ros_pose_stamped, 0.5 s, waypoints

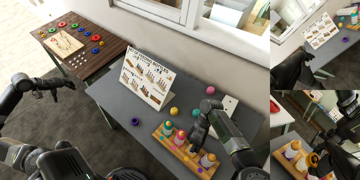R 407 -297 164, 0 0 -100, -100 10 0, 45, tips 15 14 124, 23 75 126, 6 73 125, -10 43 56, -22 42 51. L 330 433 293, 0 -1 -100, -94 34 0, 96, tips 15 12 123, 21 -106 124, 4 -106 125, -13 -107 122, -28 -104 102. Base. Camera 97 -199 974, 49 33 -81, 45 -89 -10
right_pose: {position: {x: 0.4070, y: -0.2971, z: 0.1639}, orientation: {x: 0.671, y: -0.741, z: 0.000, w: 0.001}}
right_gripper: {position: 0.0446}
right_thumb: {thumb_x: 0.0153, thumb_y: 0.0143, thumb_z: 0.1244}
right_index: {index_x: 0.0234, index_y: 0.0745, index_z: 0.1256}
right_middle: {middle_x: 0.0059, middle_y: 0.0733, middle_z: 0.1252}
right_ring: {ring_x: -0.0104, ring_y: 0.0429, ring_z: 0.0557}
right_little: {little_x: -0.0221, little_y: 0.0422, little_z: 0.0510}
left_pose: {position: {x: 0.3301, y: 0.4332, z: 0.2933}, orientation: {x: 0.575, y: -0.818, z: 0.003, w: 0.001}}
left_gripper: {position: 0.0960}
left_thumb: {thumb_x: 0.0151, thumb_y: 0.0120, thumb_z: 0.1231}
left_index: {index_x: 0.0211, index_y: -0.1057, index_z: 0.1242}
left_middle: {middle_x: 0.0040, middle_y: -0.1062, middle_z: 0.1253}
left_ring: {ring_x: -0.0125, ring_y: -0.1069, ring_z: 0.1215}
left_little: {little_x: -0.0281, little_y: -0.1044, little_z: 0.1022}
base: {forward: 0.0000, left: 0.0000, turn_left: 0.000}

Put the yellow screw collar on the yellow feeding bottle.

right_pose: {position: {x: 0.4069, y: -0.2970, z: 0.1518}, orientation: {x: 0.671, y: -0.741, z: 0.000, w: 0.001}}
right_gripper: {position: 0.0296}
right_thumb: {thumb_x: 0.0171, thumb_y: 0.0375, thumb_z: 0.1203}
right_index: {index_x: 0.0229, index_y: 0.0630, index_z: 0.1233}
right_middle: {middle_x: 0.0063, middle_y: 0.0620, middle_z: 0.1220}
right_ring: {ring_x: -0.0106, ring_y: 0.0432, ring_z: 0.0554}
right_little: {little_x: -0.0215, little_y: 0.0413, little_z: 0.0507}
left_pose: {position: {x: 0.3299, y: 0.4333, z: 0.2933}, orientation: {x: 0.575, y: -0.818, z: 0.003, w: 0.001}}
base: {forward: 0.0002, left: 0.0001, turn_left: 0.000}
